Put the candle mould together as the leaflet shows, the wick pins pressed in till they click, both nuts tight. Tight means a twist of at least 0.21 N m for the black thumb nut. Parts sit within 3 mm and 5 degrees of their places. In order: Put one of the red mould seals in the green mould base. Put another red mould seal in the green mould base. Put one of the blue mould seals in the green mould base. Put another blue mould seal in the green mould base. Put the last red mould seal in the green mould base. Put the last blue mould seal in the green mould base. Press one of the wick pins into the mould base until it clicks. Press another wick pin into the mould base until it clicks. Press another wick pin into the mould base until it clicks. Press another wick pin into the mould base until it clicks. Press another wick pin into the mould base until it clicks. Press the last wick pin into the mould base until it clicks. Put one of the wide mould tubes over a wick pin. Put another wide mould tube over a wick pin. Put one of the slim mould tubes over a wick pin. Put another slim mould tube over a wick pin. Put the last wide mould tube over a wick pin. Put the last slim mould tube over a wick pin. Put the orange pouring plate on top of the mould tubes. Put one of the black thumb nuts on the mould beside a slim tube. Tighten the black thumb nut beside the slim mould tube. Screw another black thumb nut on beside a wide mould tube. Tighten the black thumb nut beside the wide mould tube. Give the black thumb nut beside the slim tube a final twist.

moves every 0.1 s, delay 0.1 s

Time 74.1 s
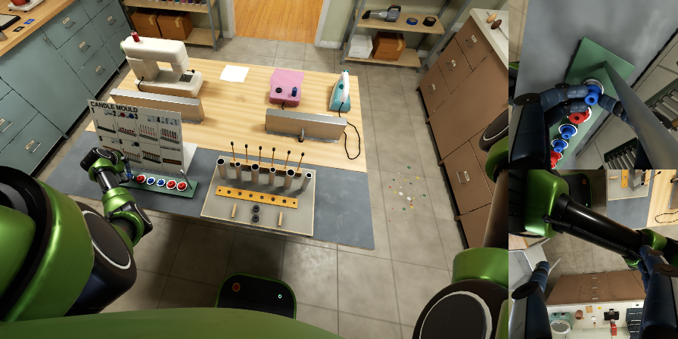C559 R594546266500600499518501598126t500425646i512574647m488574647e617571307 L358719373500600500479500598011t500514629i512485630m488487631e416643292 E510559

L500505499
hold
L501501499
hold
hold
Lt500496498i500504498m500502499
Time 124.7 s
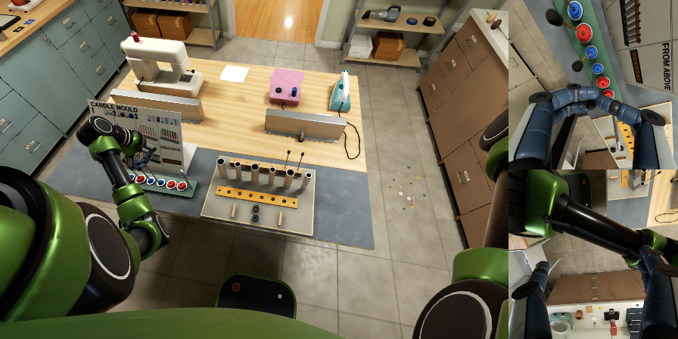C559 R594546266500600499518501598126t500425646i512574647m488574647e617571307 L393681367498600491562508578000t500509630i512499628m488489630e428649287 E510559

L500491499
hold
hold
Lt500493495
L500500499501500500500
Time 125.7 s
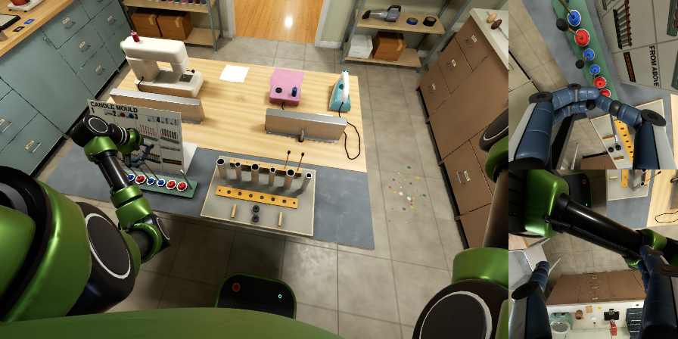C559 R594546266500600499518501598126t500425646i512574647m488574647e617571307 L393677367497600499562502579000t500509629i512499628m488489630e429650285 E510559

hold
hold
hold
hold
L499500498
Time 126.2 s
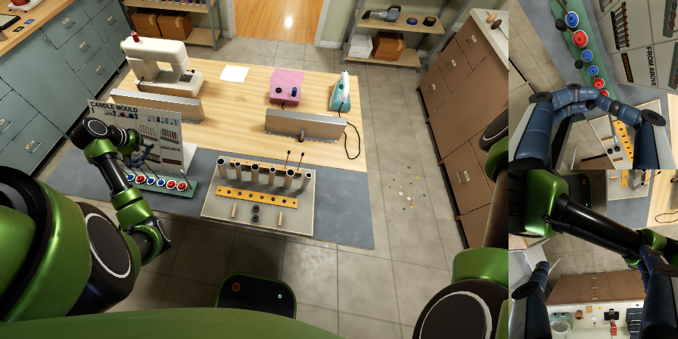C559 R594546266500600499518501598126t500425646i512574647m488574647e617571307 L393677367497600501562501579000t500509629i512499628m488489630e429650284 E510559

hold
hold
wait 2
L500500499499500500500m500510495
L500501499498500501500
L501502499
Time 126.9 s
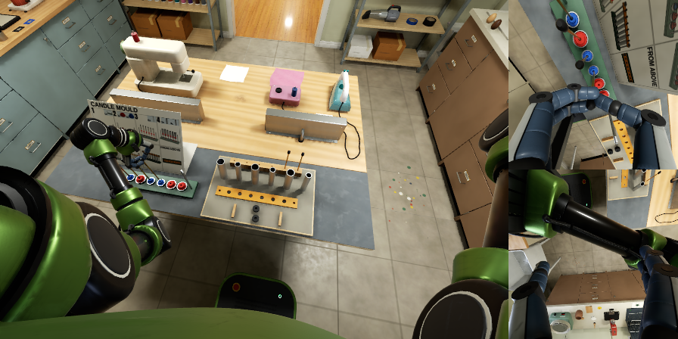C559 R594546266500600499518501598126t500425646i512574647m488574647e617571307 L393678367497600501562501579000t500509629i512499628m488489630e429650284 E510559

L501504499
L501506499
L500507499
L500507499
L500507499
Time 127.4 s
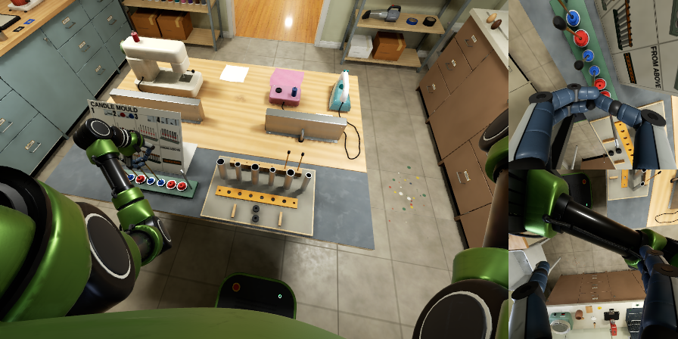C559 R594546266500600499518501598126t500425646i512574647m488574647e617571307 L393680367496600500562503579000t500509629i512499628m488489630e429650284 E510559

L500506499
L500506499
L500506499
L500507499
L500507499
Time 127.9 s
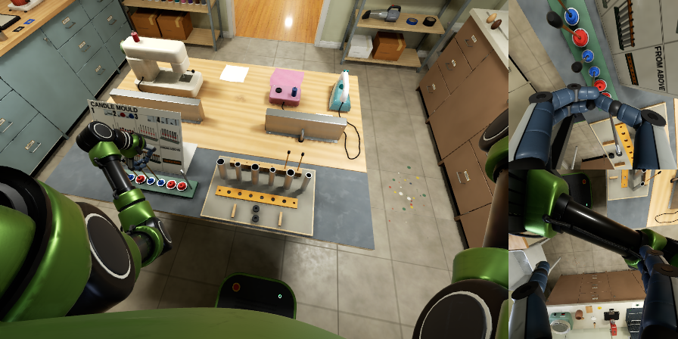C559 R594546266500600499518501598126t500425646i512574647m488574647e617571307 L393683367496600500562503579000t500509629i512499628m488489630e430651283 E510559

L500507499
L500506499
L500505499
hold
hold
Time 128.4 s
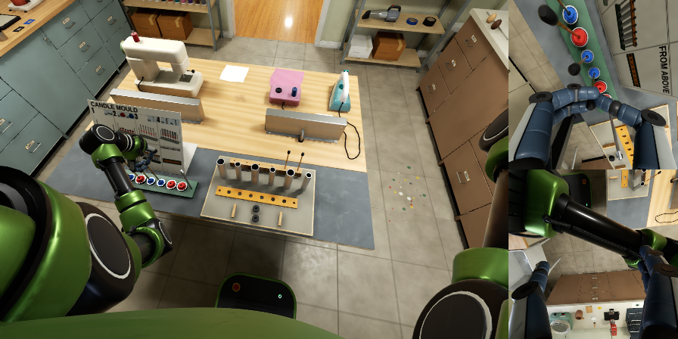C559 R594546266500600499518501598126t500425646i512574647m488574647e617571307 L393686367496600500562503579000t500509629i512499628m488489630e430651283 E510559

L499502499
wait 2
L499501499t500496498m500506498
Lt500499500m500501500
L499500499t500501500i500499500m500499500
L499499499t500503500i500497500m500498500
L499494499t500504500i500495500m500497500
L500487499t500506500i500490501m500494500
L501478499t500509500i500486502m500491500
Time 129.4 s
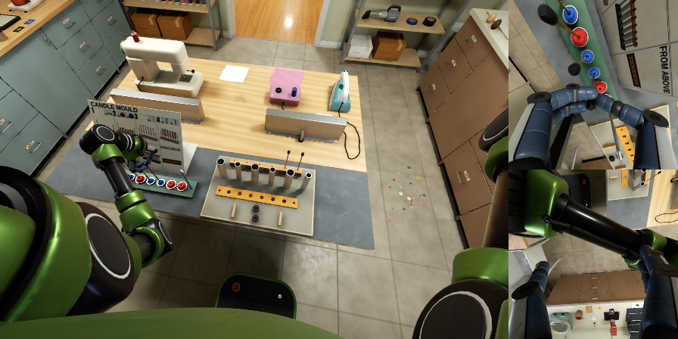C559 R594546266500600499518501598126t500425646i512574647m488574647e616571307 L393685367496600500562503579004t500512629i512496627m488487630e430651283 E510559

L505471499t500507500i500488502m500494501
L515470501500501500500t500504500i500492502m500499501
L527472502500502499500m500501501
L543478505500503499500i500498501
L556484506500504499500
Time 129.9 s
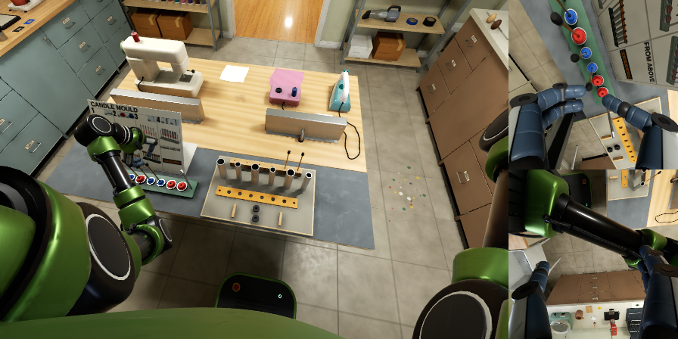C559 R594546266500600499518501598126t500425646i512574647m488574647e617571307 L396676367496600500562502578022t500520629i512483630m488480630e430650285 E510559

L569489508500505500500
L576493508500506500500
L580495509500507499500
L581497509500507499500
L582498509500508499500
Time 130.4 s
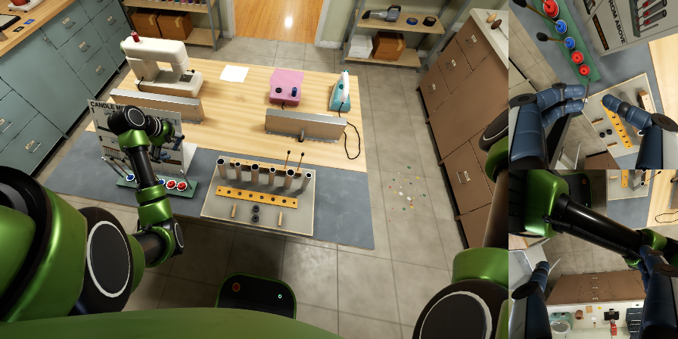C559 R594546266500600499518501598126t500425646i512574647m488574647e616571307 L422670371496600500567503574022t500520629i512481630m488481631e439652284 E510559

L582500508499508499500
L581502507500507499500
L581503507500507499500
L581505508500507498500
L581505508500507498500
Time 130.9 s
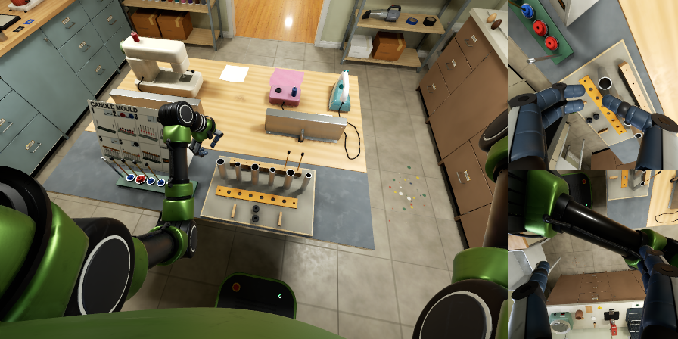C559 R594546266500600499518501598126t500425646i512574647m488574647e616571307 L460671375497600499576503566022t500520629i512481630m488481631e448652286 E510559

L581506508500506499500
L581506508500506499500
L581506508500505499500
L580506508500505499500
L578506507501505499500
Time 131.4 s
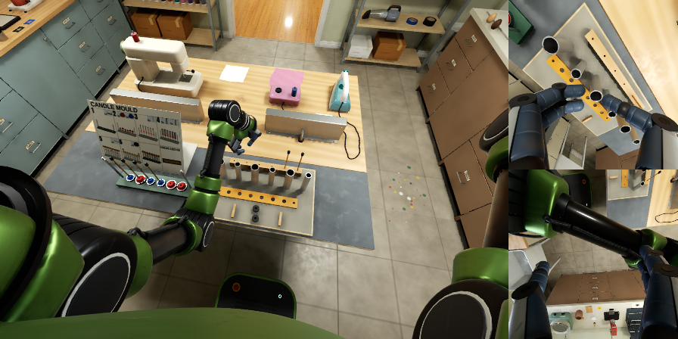C559 R594546266500600499518501598126t500425646i512574647m488574647e616571307 L495673379497600499581503558022t500520629i512481630m488481631e459649292 E510559

L574505507501504499500
L565505506501503499500
L555504506500502499500
L543505504
L532504503
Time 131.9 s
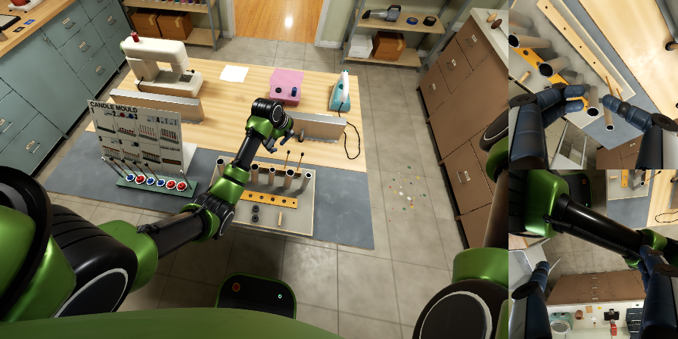C559 R594547266500600499518501598126t500425646i512574647m488574647e616571307 L526676382497600499584503553022t500520629i512481630m488481631e472642299 E510559

L518503501501500499500
hold
L501499500
hold
hold
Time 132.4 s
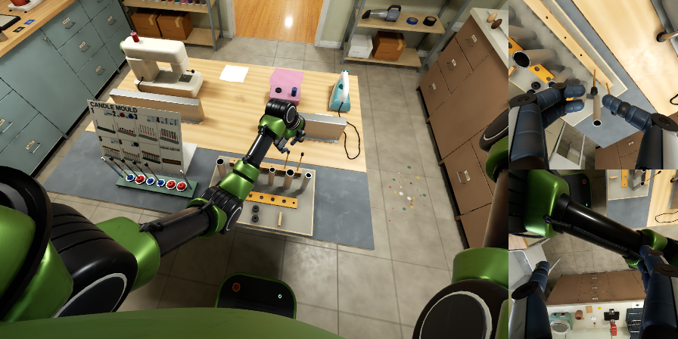C559 R594546266500600499518501598126t500425646i512574647m488574647e616571307 L535677383498600499585502553022t500520629i512481630m488481631e477639301 E510559

hold
hold
hold
L497499499
hold
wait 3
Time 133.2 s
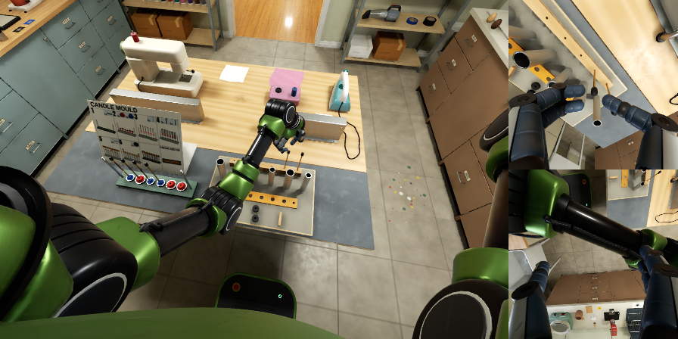C559 R594546266500600499518501598126t500425646i512574647m488574647e616571307 L535677383498600499585502553022t500520629i512481630m488481631e477639301 E510559

L501505499t500499500i500501500m500501500
L502511498500501499500t500496498i500503499m500503499
L502518498t500499500i500501500m500501500
L500521498t500496498i500503499m500504499
L499519498t500498501i500502500m500502500
L499514498t500498500
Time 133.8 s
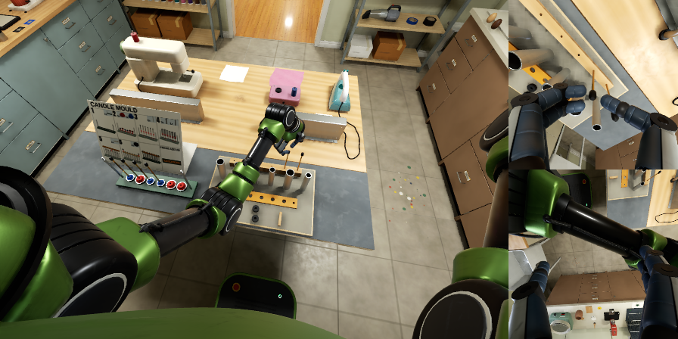C559 R594546266500600499518501598126t500425646i512574647m488574647e616571307 L535682383499600499585502552018t500518628i512483630m488483630e476640301 E510559

L499508499500500500500t500499502i500502501m500503501
Lt500496501i500504501m500505501
L499501499i500504500m500505500
Lt500495500i500505500m500506500
L497500500t500495500i500505500m500506500
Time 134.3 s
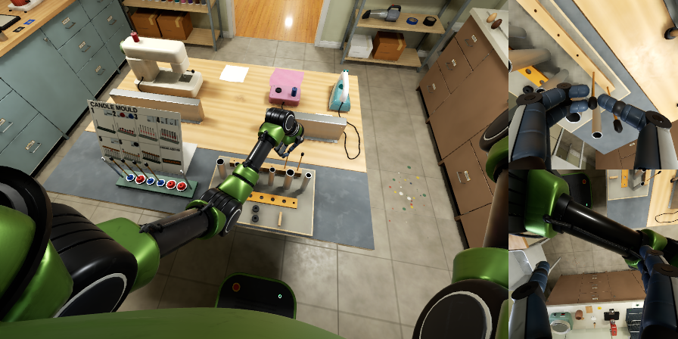C559 R594546266500600499518501598126t500425646i512574647m488574647e616571307 L536686383499600499585502552009t500513630i512487631m488488631e476640300 E510559

L495500502t500500499i500505500m500500499
Lt500501499i500505500
Lt500497498i500501499m500504498
Lt500493497i500502498m500507498
Lt500489495i500504497m500509497
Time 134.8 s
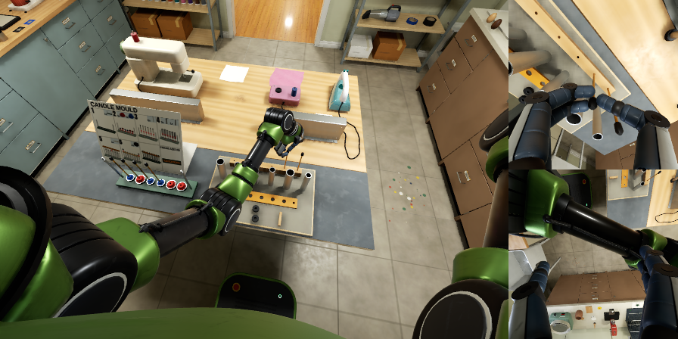C559 R594546266500600499518501598126t500425646i512574647m488574647e616571307 L535687383499600499585502552004t500513629i512494631m488489631e476640301 E510559

Lt500490494i500505497m500509496
Lm500510495
L499495499t500492495
L499487499
L499475500
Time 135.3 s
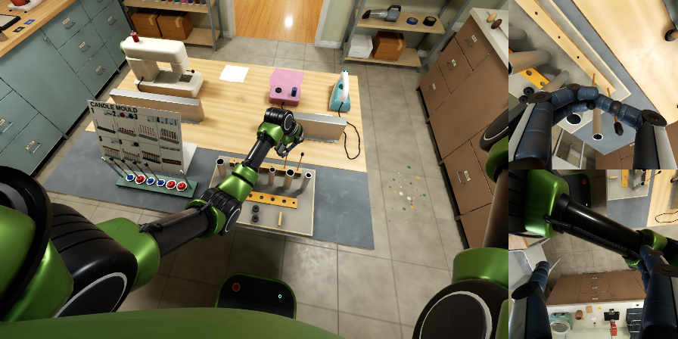C559 R594546266500600499518501598126t500425646i512574647m488574647e616571307 L535687383499600499585502552000t500509629i512498627m488489631e476640301 E510559

L499464500
L497459500
L495459500
L487464500500499500500
L475470502500498500500m500512494
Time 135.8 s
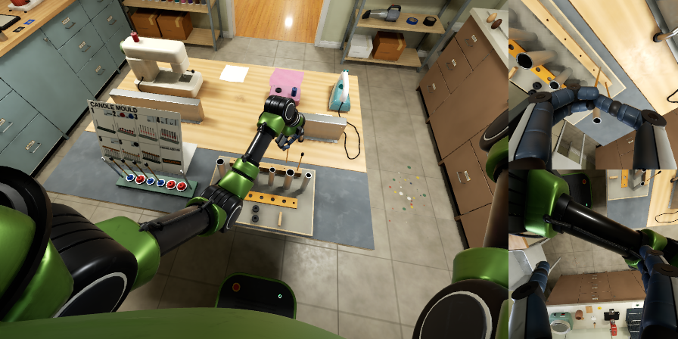C559 R594546266500600499518501598126t500425646i512574647m488574647e616571307 L534673384499600499585501552000t500509628i512498627m488489632e477639302 E510559

L459476504500497500500
L445482505500496500500
L432487507500495500500t500494497m500512493
L424491507500494501500
L419495507500493501500
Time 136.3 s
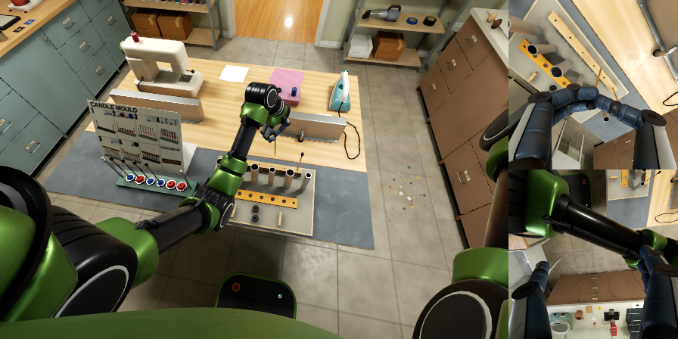C559 R594546266500600499518501598126t500425646i512574647m488574647e616571307 L517663386499600500583501556000t500509628i512498627m488489632e470641303 E510559

L418498506500493501500
L418502504501493501500
L419504503501494500500
L424507500500494501500
L432506498500494501500
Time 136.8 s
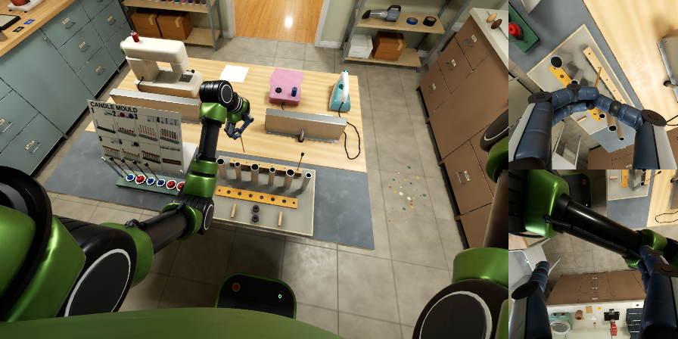C559 R594546266500600499518501598126t500425646i512574647m488574647e616571306 L483663388499600500577501564000t500509628i512498627m488489632e456645300 E510559

L439506494500495501500
L442506488501495501500
L440509481501495500500
L435511475501494500500
L429512471500494501500t500494497m500513492
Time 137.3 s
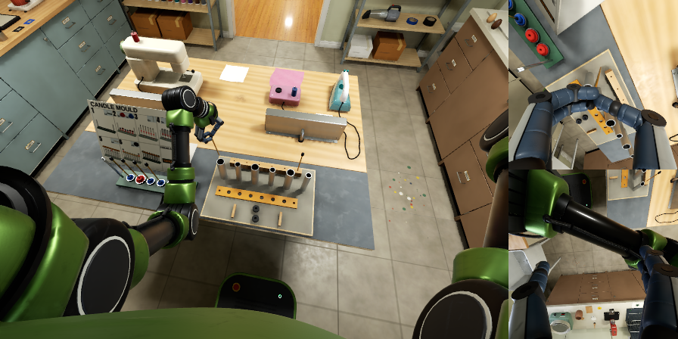C559 R594546266500600499518501598126t500425646i512574647m488574647e616571306 L459666386498600501572501569000t500509628i512498627m488489632e447648295 E510559

L426513469500494501500
L426514469500494501500
L429514469500495501500
L435513471500496501500
L443511475500497501500
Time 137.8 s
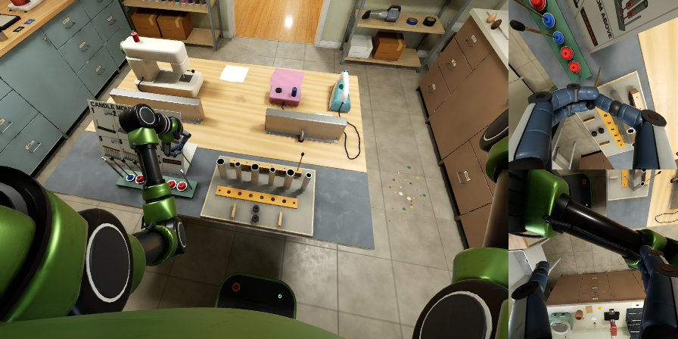C559 R594546266500600499518501598126t500425646i512574647m488574647e617571307 L426672374498600501565500576000t500509629i512498627m488489632e439652284 E510559

L453510479500497500500
L464509484
L476507489
L487504494
hold
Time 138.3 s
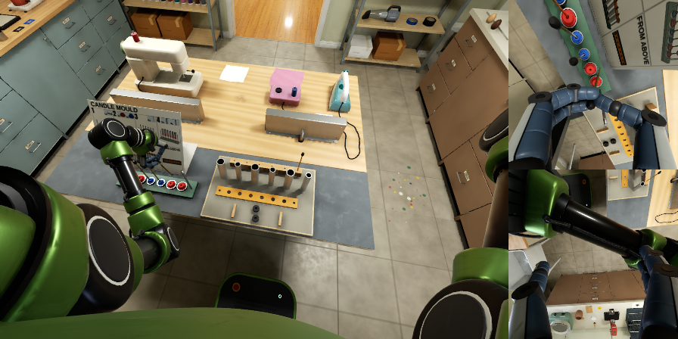C559 R594546266500600499518501598126t500425646i512574647m488574647e617571307 L407677366498600502562500578000t500509629i512498627m488489632e435653280 E510559

L499500499500500501500
L500499499
hold
L500499499499500500500t500495498m500513491
L500499498496500500500
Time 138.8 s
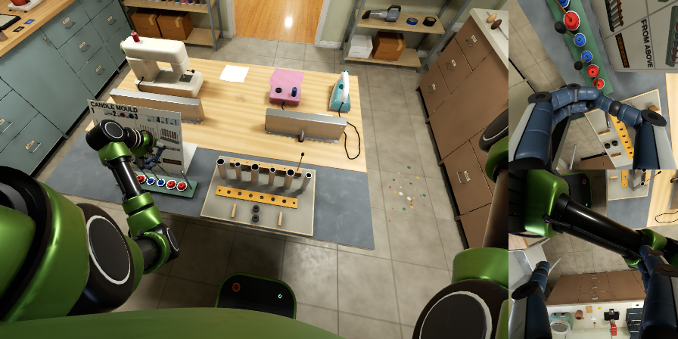C559 R594546266500600499518501598126t500425646i512574647m488574647e616571307 L405677365497600501562501578000t500509629i512498627m488489632e434653280 E510559

L500499498492500500500
L500500497489500500500
L501500497488500500500
hold
hold
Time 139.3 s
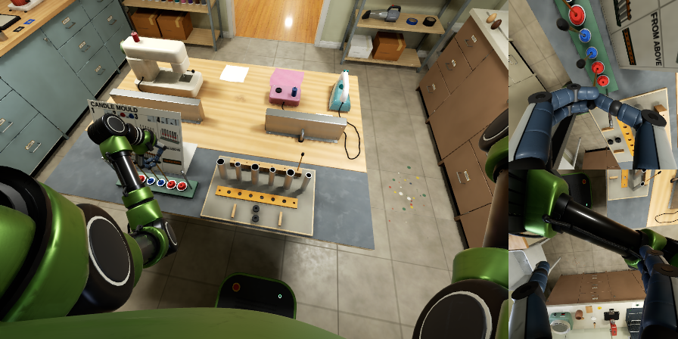C559 R594546266500600499518501598126t500425646i512574647m488574647e617571307 L405677364497599490562509578000t500509629i512498627m488489631e433651284 E510559

L500498499499500500500
hold
hold
hold
hold
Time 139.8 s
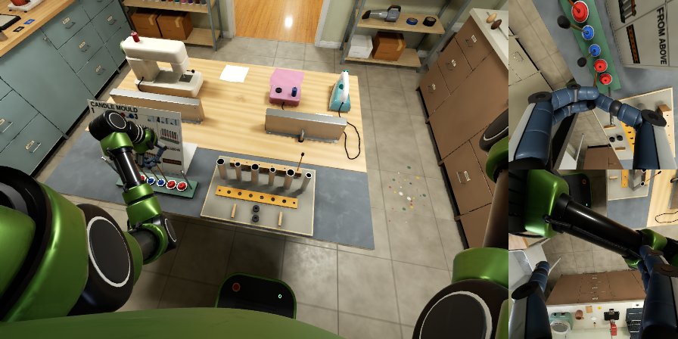C559 R594546266500600499518501598126t500425646i512574647m488574647e617571307 L406677364497599487562512577000t500509629i512498627m488489631e433650286 E510559

L500500499
hold
L501500498
hold
hold
hold
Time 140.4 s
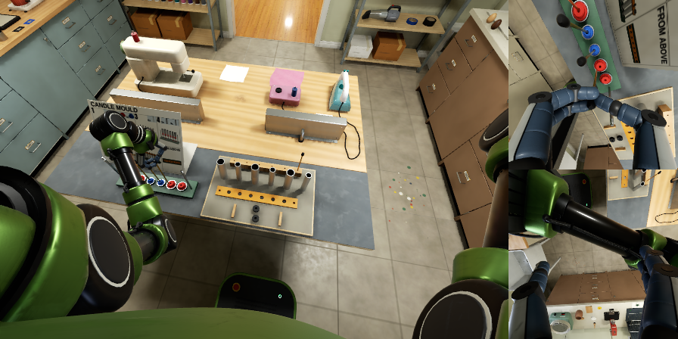C559 R594546266500600499518501598126t500425646i512574647m488574647e617571307 L406677364497599487562512577000t500509629i512498627m488489631e433651285 E510559

L499500499
L499501499504500500500
L498502499507500500500
L498503499507500500500
L499504499
L500506499
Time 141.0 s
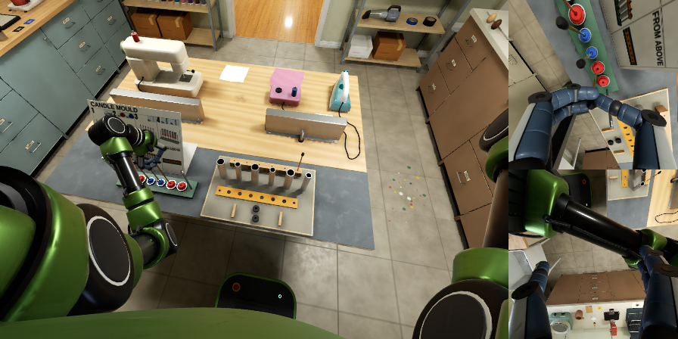C559 R594546266500600499518501598126t500425646i512574647m488574647e617571307 L405678364497600493562507578000t500509629i512498627m488489631e434652283 E510559

L500507499
L500507499
L500507499
L500507499
L500507499
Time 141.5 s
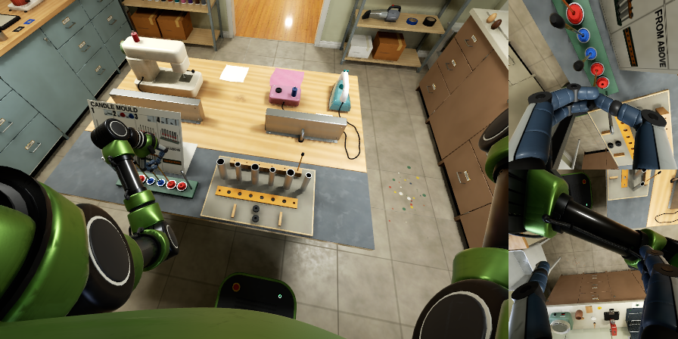C559 R594546266500600499518501598126t500425646i512574647m488574647e616571307 L405681364497600493562507578000t500509629i512498627m488489631e434652281 E510559

L500506498
L500506498
L499506499
L499507499
L499507499
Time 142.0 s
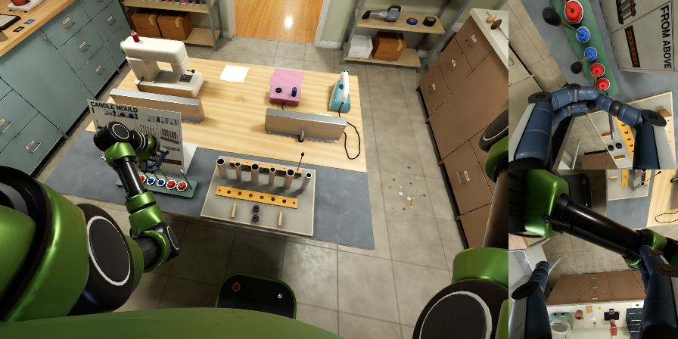C559 R594546266500600499518501598126t500425646i512574647m488574647e617571307 L405684364497600493562507578000t500509629i512498627m488489631e435652281 E510559

L500506499
hold
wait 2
L499503498
hold
Lt500495499m500510495
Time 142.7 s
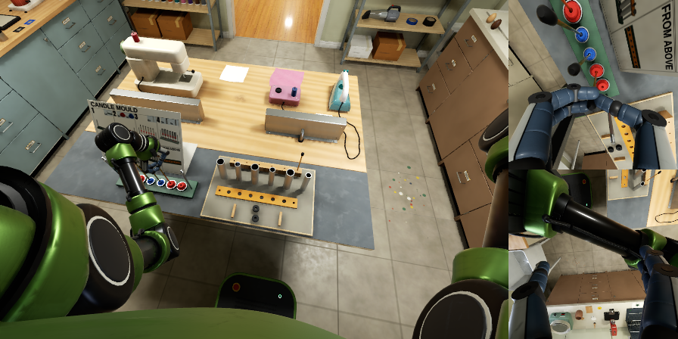C559 R594547266500600499518501598126t500425646i512574647m488574647e616571307 L405685365497600494562507578000t500509629i512498627m488490630e434652281 E510559

Lt500498499m500504498
L499502498t500501500i500499500m500499500
L499501498t500502500i500498500m500498500
L499500498t500503500i500496500m500497500
L499495498t500504500i500495500m500496500
L500488498t500509500i500487502m500491500
L501479499t500510500i500487503m500494500
L504472500t500506500m500497500
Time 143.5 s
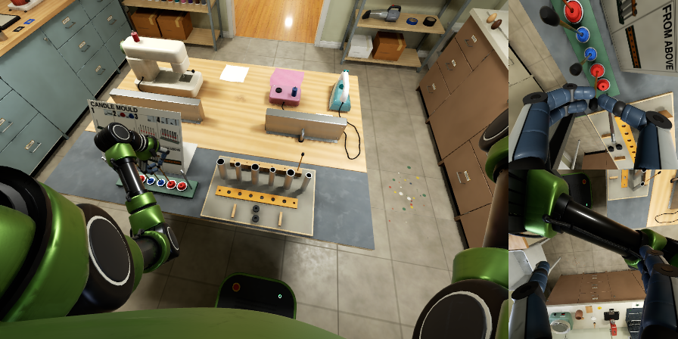C559 R594546266500600499518501598126t500425646i512574647m488574647e617571307 L405684364497600493562507578010t500515629i512492627m488484630e435652280 E510559

L514470501t500501500i500494502
L527472502501501499500
L544478504501503499500
L557483506501505499500
L569490508500507500500
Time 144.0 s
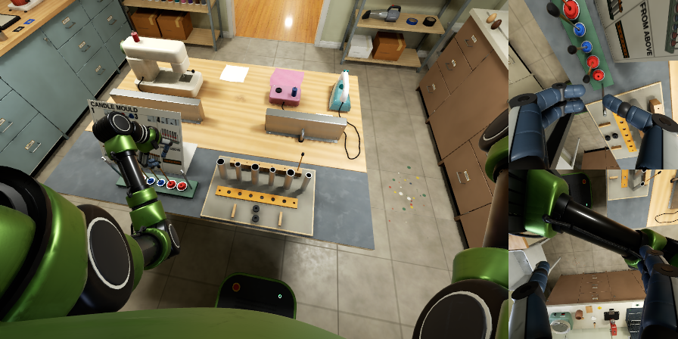C559 R594546266500600499518501598126t500425646i512574647m488574647e617571307 L413673365497600494563506577022t500520629i512481630m488481631e436652282 E510559

L577494509500508500500
L582499509501509499500
L583500509501509499500
L582502508501509499500
L582502509501509499500
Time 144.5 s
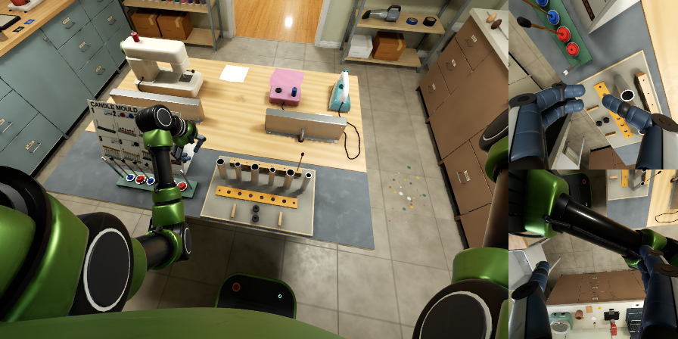C559 R594546266500600499518501598126t500425646i512574647m488574647e616571307 L445671369496600495572506570022t500520629i512481631m488481631e444653283 E510559

L582503509501509498500
L583503509501509498500
L582504508501508498500
L582504509502508499500
L582504508502508499500
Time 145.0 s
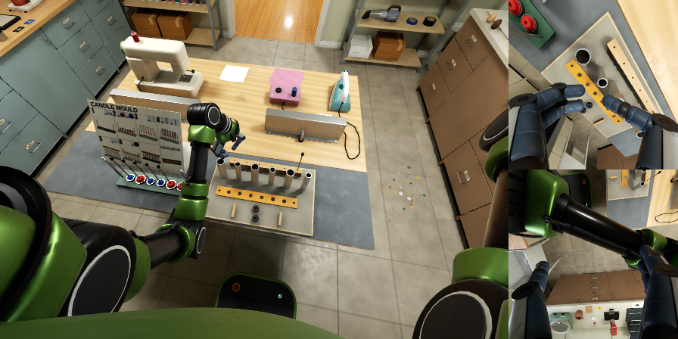C559 R594546266500600499518501598126t500425646i512574647m488574647e616571307 L481672373497600496580505560022t500520629i512481631m488481631e454651287 E510559

L582504509502507499500
L582504509501507498500
L582504509501506498500
L579504509501506499500
L576504508501505499500
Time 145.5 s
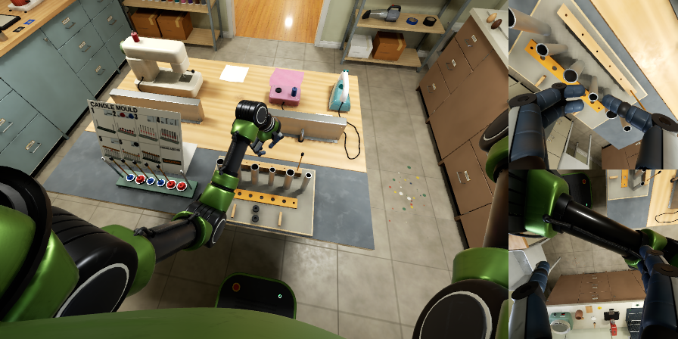C559 R594546266500600499518501598126t500425646i512574647m488574647e616571307 L516674377497600498586503551022t500520629i512481631m488481631e467646295 E510559

L567504507501504499500
L558503506
L545503505501502499500
L534503504
L519503503
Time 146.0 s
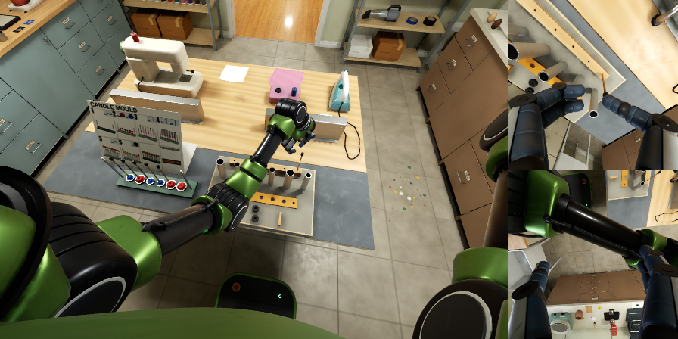C559 R594547266500600499518501598126t500425646i512574647m488574647e616571307 L544676380497600499589503546022t500520629i512481631m488481631e481636303 E510559

L509501501
hold
hold
hold
L498499499
hold
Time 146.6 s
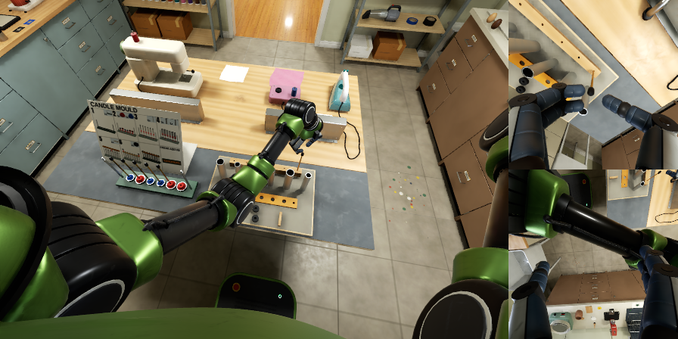C559 R594546266500600499518501598126t500425646i512574647m488574647e616571307 L550677381498600499589502545022t500520629i512481631m488481631e485634304 E510559

L498500498500500499500
L497501496t500498499i500502499m500502499
L497503494t500498500i500502500m500502500
L497507495500500499500
L498513497t500495498i500504499m500504499
L499519499t500500501i500501500m500501500
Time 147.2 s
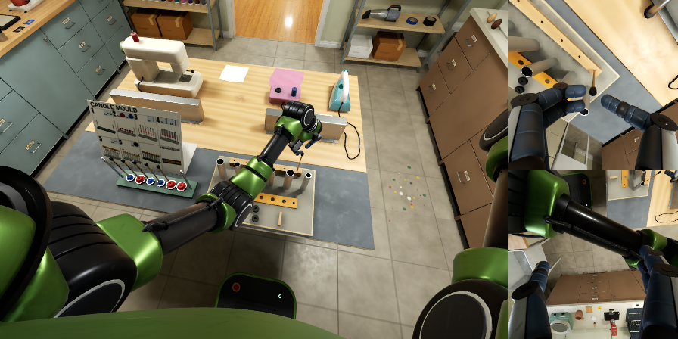C559 R594546266500600499518501598126t500425646i512574647m488574647e616571307 L550678380499600499589502545019t500519629i512483630m488482630e484635303 E510559

L499520499t500497499i500503499m500503499
L499516499t500500502i500500501m500501501
L499510499t500499500i500501500m500501500
L499505499t500499501i500502501m500501501
L499502499t500496500i500505500m500505500
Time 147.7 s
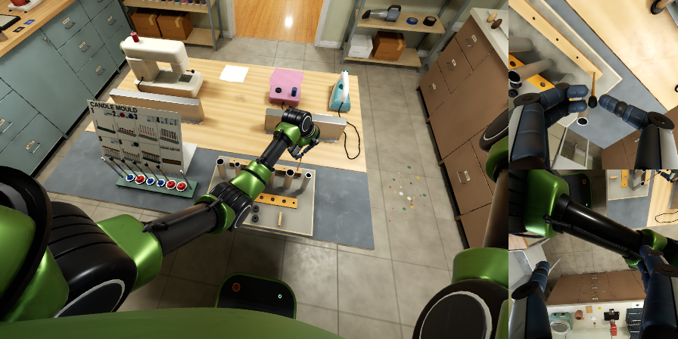C559 R594546266500600499518501598126t500425646i512574647m488574647e616571307 L550686380499600499589501545014t500516629i512485630m488485630e483636302 E510559

L499501499t500496500
Lt500495500i500505500m500505500
L499500501t500500501i500505500m500500501
Lt500501500i500505500
L498500501i500505500
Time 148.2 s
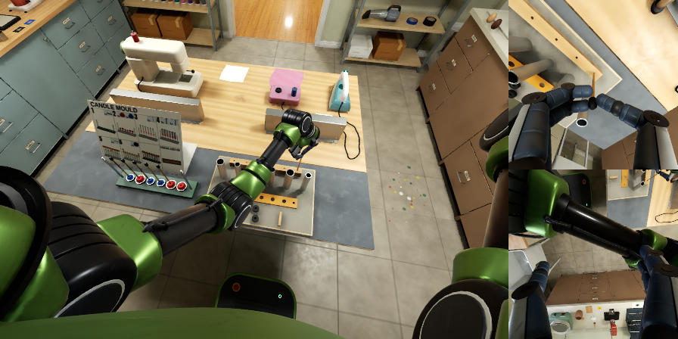C559 R594546266500600499518501598126t500425646i512574647m488574647e616571307 L550687380499600499589501545005t500513630i512492631m488488631e483636303 E510559

Lt500495498i500501499m500504498
Lt500491495i500502497m500506496
Lt500489494i500504496m500508495
Lt500492495
Lm500509496
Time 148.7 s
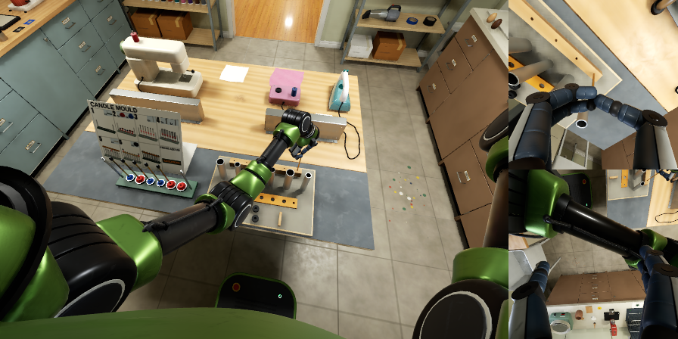C559 R594546266500600499518501598126t500425646i512574647m488574647e616571307 L550687381499600499589501545000t500509628i512497628m488488630e483636303 E510559

Lm500510496
Li500501500
L498498499m500510495
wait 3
L498490499
L499481499
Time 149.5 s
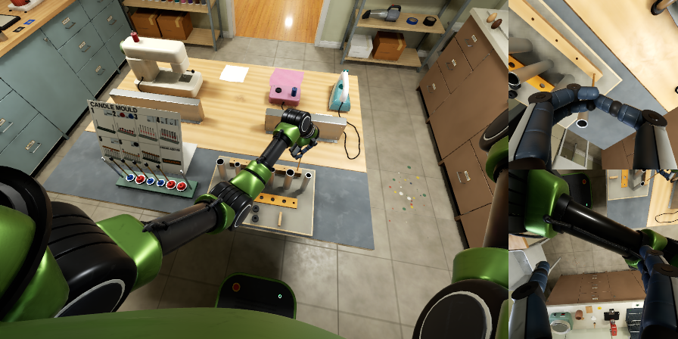C559 R594546266500600499518501598126t500425646i512574647m488574647e616571307 L549687381499600499589501545000t500509628i512498627m488489631e483636303 E510559

L499469499
L498461499
L496459499
L491462500
L480469500t500494498m500511495
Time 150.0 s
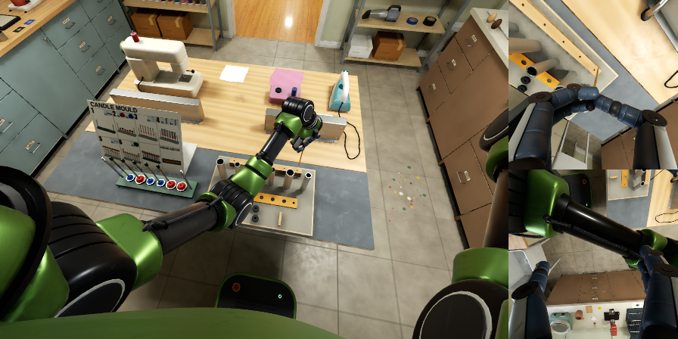C559 R594546266500600499518501598126t500425646i512574647m488574647e616571307 L549673381499600499589501545000t500509627i512498627m488488631e484635304 E510559

L467474501500499500500
L450479501499498500500
L437483502499497501500
L426486502499496501500
L420490502498495501500m500511493
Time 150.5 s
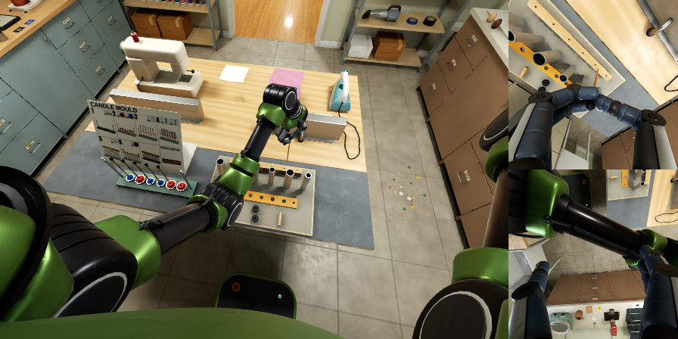C559 R594546266500600499518501598126t500425646i512574647m488574647e616571307 L531663382499600499588501547000t500509629i512498627m488488632e477638304 E510559

L417493503498495501500
L416495503498494501500
L416498504498493502500
L416501504498492502500
L416505504497492502500
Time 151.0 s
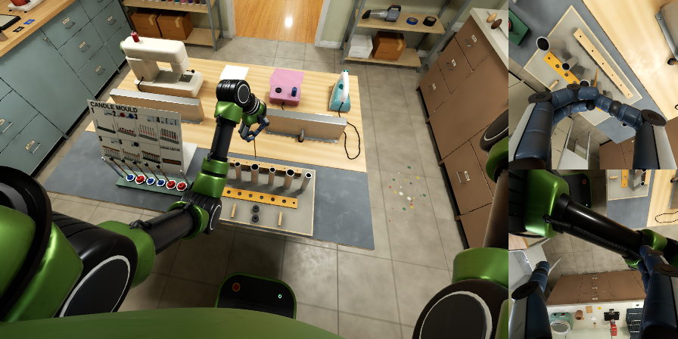C559 R594546266500600499518501598126t500425646i512574647m488574647e616571306 L500661383499600497584503554000t500509629i512498627m488489631e463643301 E510559

L417508503497492501500
L420510502497492501500
L425510499498491501500
L432510491498492501500
L437509484498492501500
